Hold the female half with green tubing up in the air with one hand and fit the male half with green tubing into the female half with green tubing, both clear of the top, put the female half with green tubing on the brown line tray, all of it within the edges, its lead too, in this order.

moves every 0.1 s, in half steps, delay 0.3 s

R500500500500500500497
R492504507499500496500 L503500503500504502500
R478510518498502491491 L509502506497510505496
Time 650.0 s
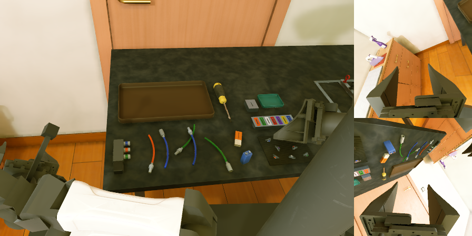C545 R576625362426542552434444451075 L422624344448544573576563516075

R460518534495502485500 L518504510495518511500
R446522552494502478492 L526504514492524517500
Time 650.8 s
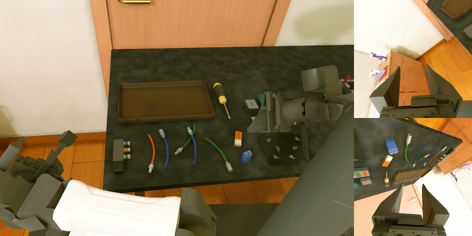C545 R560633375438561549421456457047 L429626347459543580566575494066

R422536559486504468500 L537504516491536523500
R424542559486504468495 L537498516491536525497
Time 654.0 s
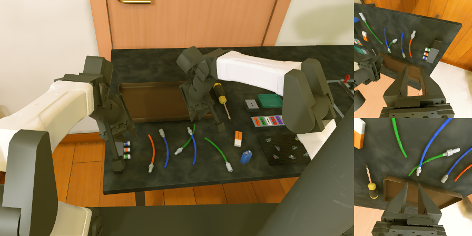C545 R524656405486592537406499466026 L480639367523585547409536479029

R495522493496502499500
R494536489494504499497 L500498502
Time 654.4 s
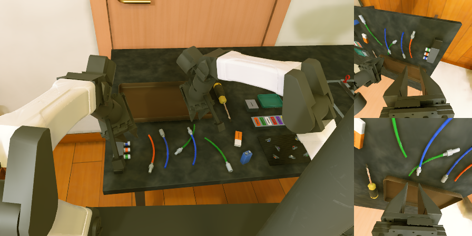C545 R524657405486592537406499466026 L480639367523586546408535481029

R488552487494506501500
R492550488
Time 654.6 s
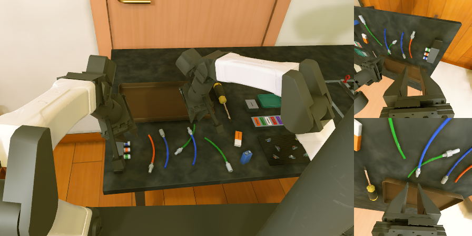C545 R524659404486592536405498468023 L480639367523586546408535481029

R496546491496502501500
R500542492
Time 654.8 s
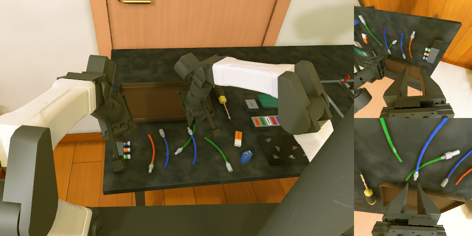C545 R522663403486592535405497470023 L480639367523586546408535481029

R500536492
R500530492
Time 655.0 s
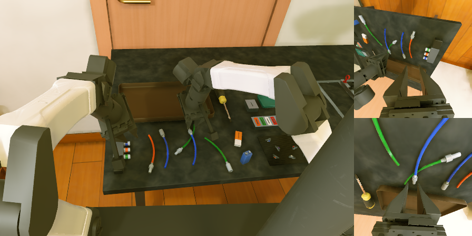C545 R522666403486593535404496471023 L480639367523586546408535481029

R501524494
hold
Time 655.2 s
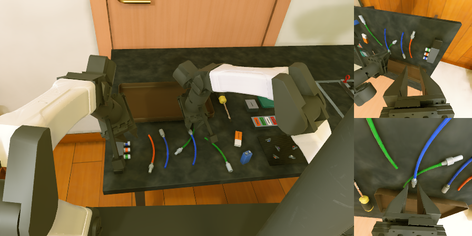C545 R522668403485593535404496471023 L480639367523586546408535481029

hold
hold
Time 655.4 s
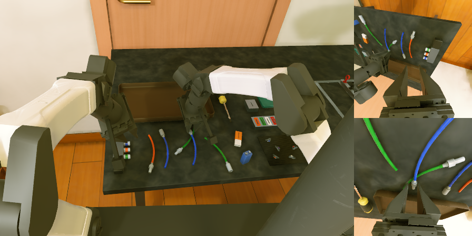C545 R522670403485593535404496471023 L480639367523586546408535481029

R497516497
R494514499498500498497
R492512500
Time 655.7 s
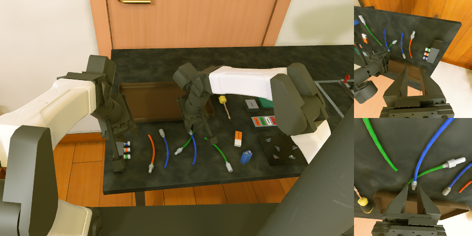C545 R522670403485593535404496471023 L480639367523586546408535481029

R492510500
hold
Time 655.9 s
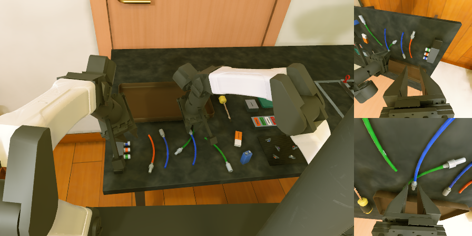C545 R522670403486593535404496471022 L480639367523586546408535481029

hold
hold
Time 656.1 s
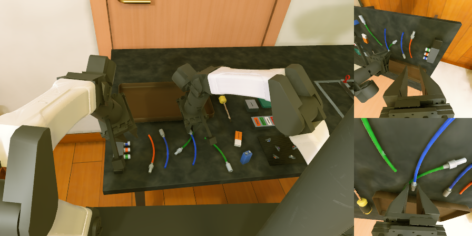C545 R521671403486593535404497471020 L480639367523586546408535481029

R494510499500502500480
hold
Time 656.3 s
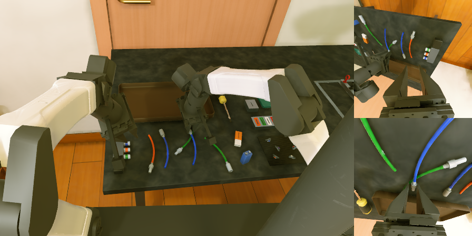C545 R521671403486593535404497471020 L480639367523586546408535481029

hold
R495510497
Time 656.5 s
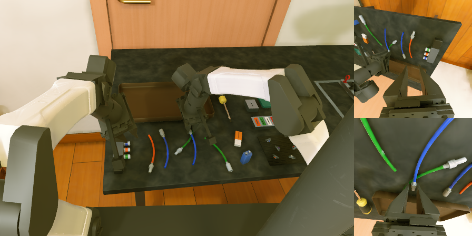C545 R521671403486593535404497471020 L480639367523586546408535481029

hold
hold
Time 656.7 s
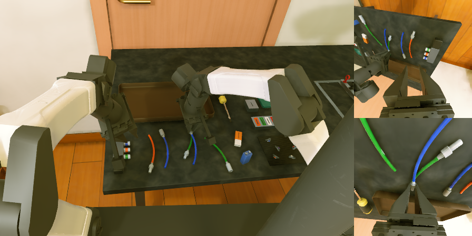C545 R521671403486593535404497472012 L480639367523586546408535481029

hold
hold
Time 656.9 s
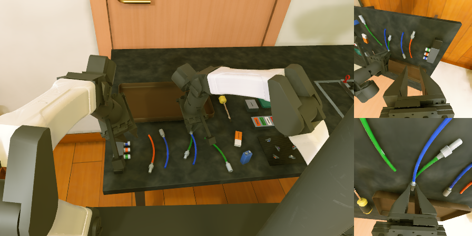C545 R521671403486593535404497472012 L480639367523586546408535481029

R498494500
R502478500502502502500
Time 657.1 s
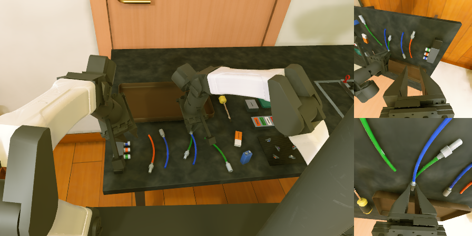C545 R521671403486593535404497472012 L480639367523586546408535481029

R511476494500504500500
R521476488498508500500
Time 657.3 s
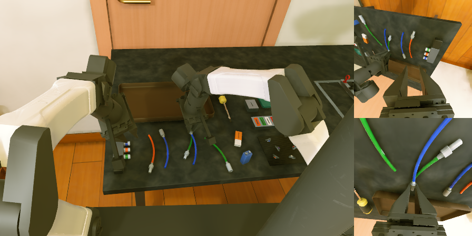C545 R521670403486593535404497472012 L480639367523586546408535481029

R525478487498514500500
R526480491500518502500
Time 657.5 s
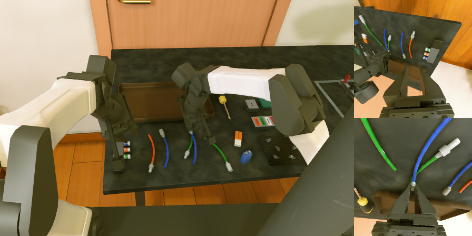C545 R522669403486593535404496472012 L480639367523586546408535481029

R526488495502516502500
R523500497502512500500
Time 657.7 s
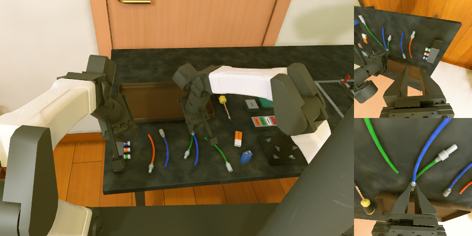C545 R524669401488593534403497475012 L480639367523586546408535481029

R518518500500508498500
R512528501498504498500
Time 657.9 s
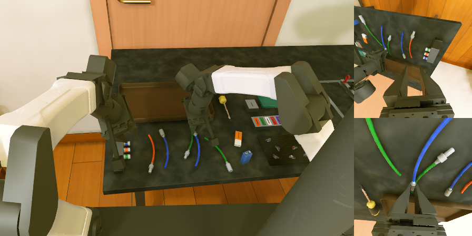C545 R526668400490594533402497480012 L480639367523586546408535481029

R508526502
R508526502500500498500
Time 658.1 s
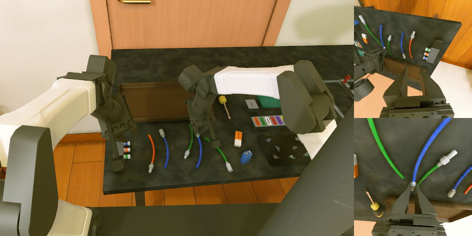C545 R528670399491594533402497483012 L480639367523586546408535481029

hold
hold
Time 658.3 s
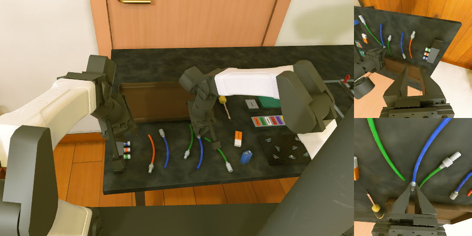C545 R528671400491594534401497483012 L480639367523586546408535481029

R500500500500500500500
hold
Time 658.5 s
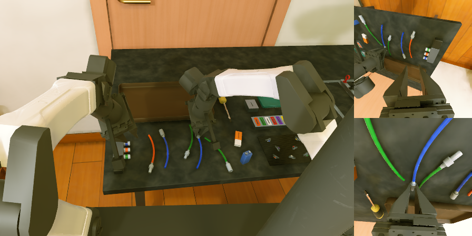C545 R528671400491594534402497483012 L480639367523586546408535481029

hold
hold
R502502500500500500510
R502502500500500500509
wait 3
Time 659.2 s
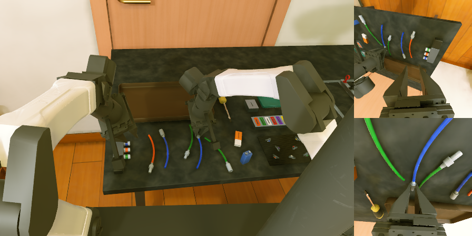C545 R528671400491594534402496483017 L480639367523586546408535481029

hold
R506500499498500498500 L511502506499506506500
R511496496497500497503 L523504515500514510500
R511480496498500498500 L539510527499520512500
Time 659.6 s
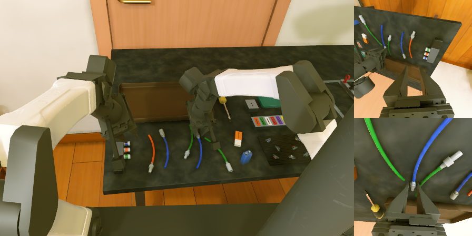C545 R528671400491594534402497483021 L480639367523586546408535481029

R509462496 L547512537500526516500
R518444483502498500500 L556516543500530518500
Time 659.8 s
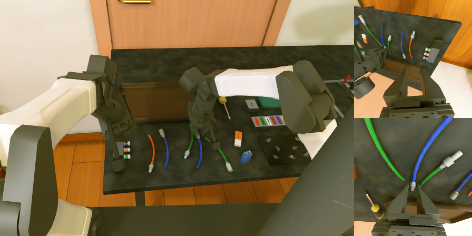C545 R528671400491594534402497483021 L481640367523586546408534482029

R530434466503496503503 L560514544502532519500
R543432442503492505500 L564516547502532519500
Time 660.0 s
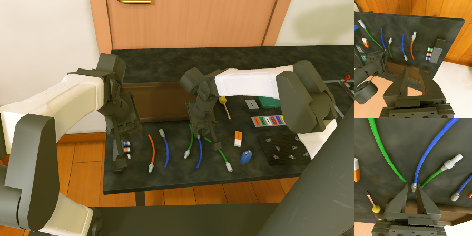C545 R530671399493594532401498483024 L484641369522587544406531487029

R550438429503492505500 L567518547502532521500
R554458424503492505500 L566520545500532520500
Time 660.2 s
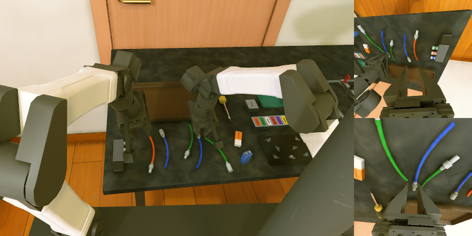C545 R531666396493594532402498482027 L491643374521589540403523499029

R555478424 L563522540498532520500
R553496426 L559522539498532520500
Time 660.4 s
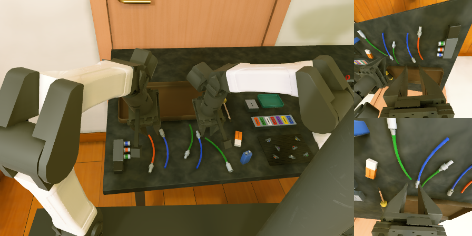C545 R535661392491594533402497481027 L495644377520590539402519507029

R546504430 L555522539498530520500
R535504442 L547518531499524516500
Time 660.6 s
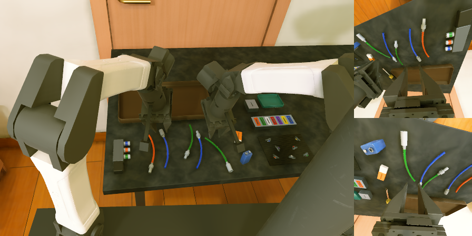C545 R540657385489594533402496479027 L502646382518591537402512518029

R525500460502498502500 L534514522499518512500
R513496478 L520510513498512508500
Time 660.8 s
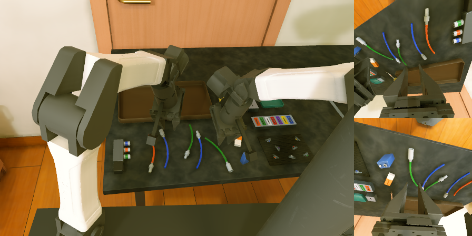C545 R546656378489594533402496478027 L508648386516592535404506528029

hold
L502506500499502504500
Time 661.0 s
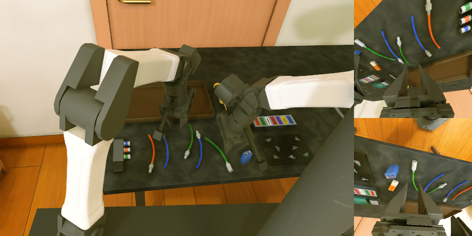C545 R550657372489594533403497477027 L513649389514593533407502536029

R498498498
hold
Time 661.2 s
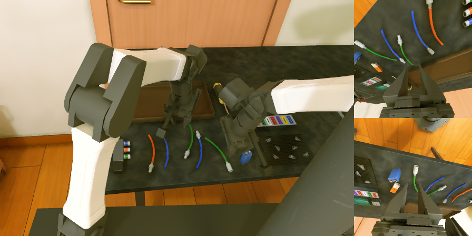C545 R552657369489594533403496477027 L515650390514594533408500540029

R498500498
R497512497502500500500
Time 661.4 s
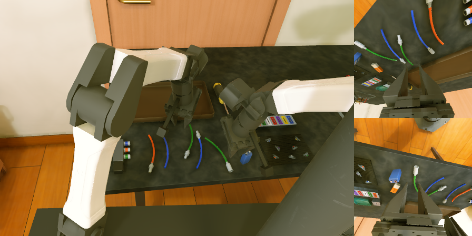C545 R552657369489594533403496477027 L515650391513594532408499540029

R497526495500500500500
R495540495
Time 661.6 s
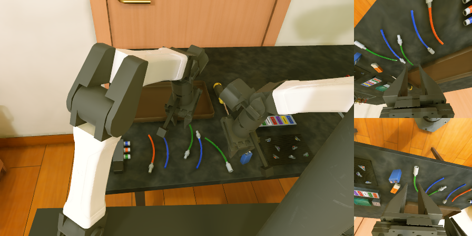C545 R552657369489594533403496477027 L515650391513594533408499540029

R495550497500500498500
R495552495500500498500
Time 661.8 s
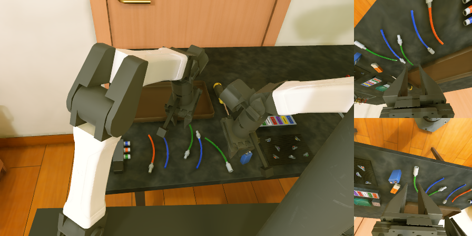C545 R552658369489594533403496477027 L515650391513594533408499540029

R497548493
R499542496
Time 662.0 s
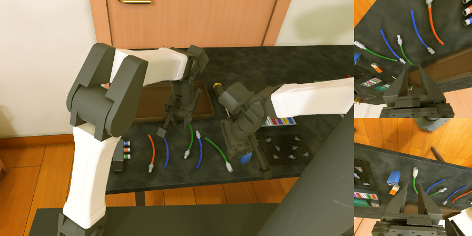C545 R551661369488593533403496477027 L515650391513594533408499540029

R500534498
R503528497
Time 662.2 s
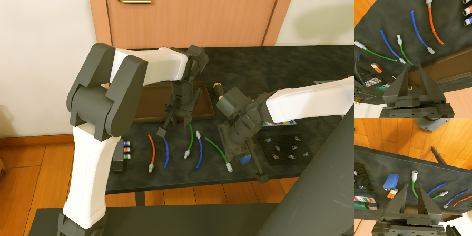C545 R551665369488593534403496477027 L515650391513594533408499540029

R505524495
hold
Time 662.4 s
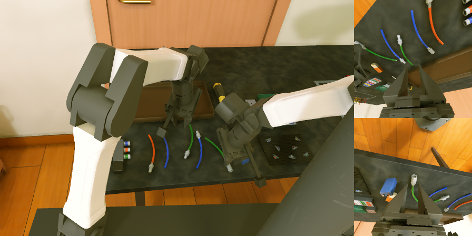C545 R550669369488593534403496477027 L515650391513594533408499540029

R503512497500500498500
hold
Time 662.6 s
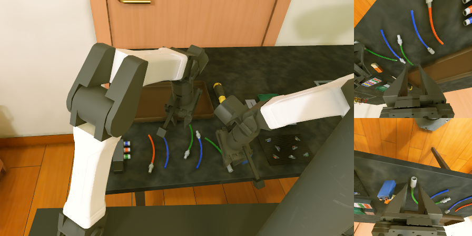C545 R550671369488593534403496477027 L515650391513594533408499540029

hold
R503508497500502498473
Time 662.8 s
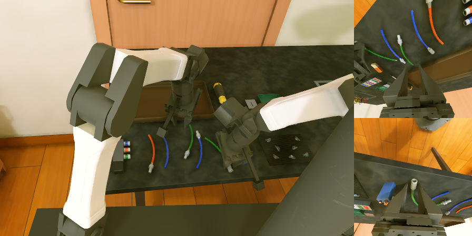C545 R551672368488593534403496477027 L515650391513594533408499540029

hold
R503508497498500500500
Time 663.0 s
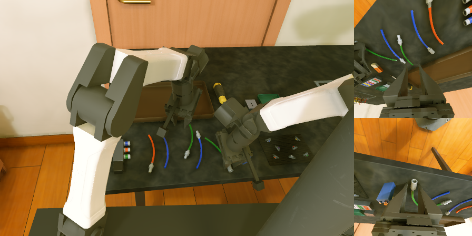C545 R550672369488593534403496477027 L515650391513594533408499540029

hold
hold
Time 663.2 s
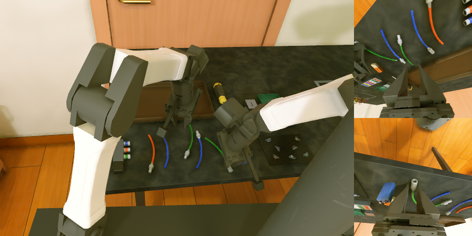C545 R550672369488593535403496477013 L515650391513594533408499540029

hold
R501490496
R501472496
R502446500500498500500
R498422510504496501500
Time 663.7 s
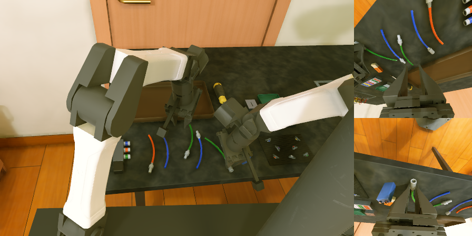C545 R551672369488593535403496477013 L515650391513594533408499540029

R504412517511488498500
R518416520517482496500
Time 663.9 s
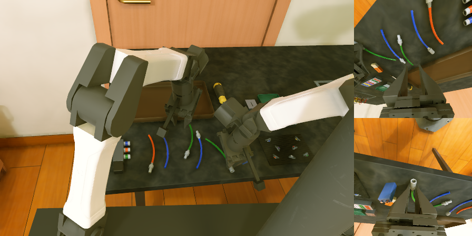C545 R552671368490594533403497477013 L515650391513594533408499540029

R532424523520476492500 L506508491
R537430527521474488500 L514514483
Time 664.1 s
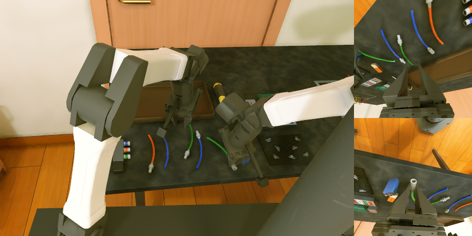C545 R552665368490594533403498476013 L515650391513594533408499540029

R539432529521472486500 L519528471
R538430531523472487500 L519540467500502502500
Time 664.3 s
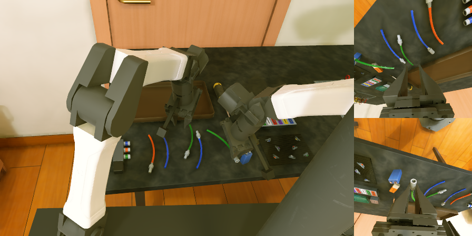C545 R554657370490592537405501470013 L515650391513594533408499540029

R538430533523472489500 L522546466
R536430530523474489500 L522544472504500501500
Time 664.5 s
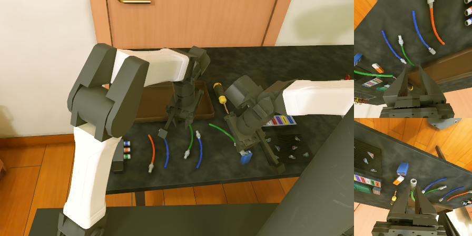C545 R557651372490590542408507462013 L517651389513594533409499541029

R529442525518478492500 L519538480504500501500
R522454519514484493500 L512532484
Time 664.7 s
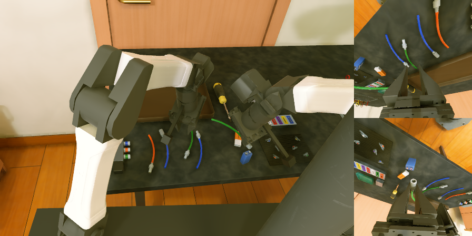C545 R561646374490588547412514454013 L519654386513594532409499541029

R513470513509492496500 L505520489
L500516492
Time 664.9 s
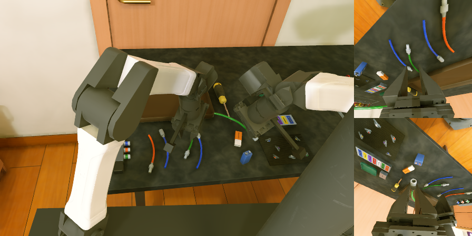C545 R564640377488585552418521447013 L521658383513594533409498542029

hold
hold
